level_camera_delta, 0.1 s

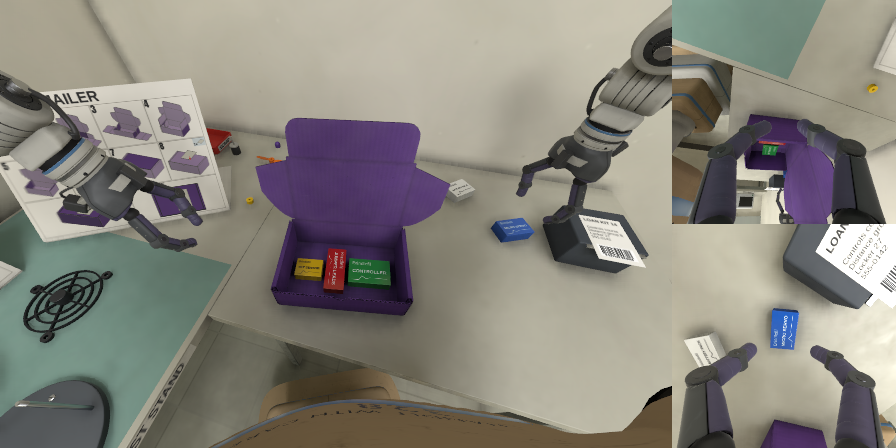R 421 370 357, 0 100 0, 21 0 -98, 62, tips 0 -40 146, 0 39 146. L -250 331 258, 42 91 7, -15 0 99, 30, tips 0 24 146, 0 -23 147. Base. Head -9 50. Camera 1273, 0 77 63, 100 0 0

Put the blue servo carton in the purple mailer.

R499542498500506500492t500502500i500497500 L500500500500500500501i500500500 B500500500 E501500
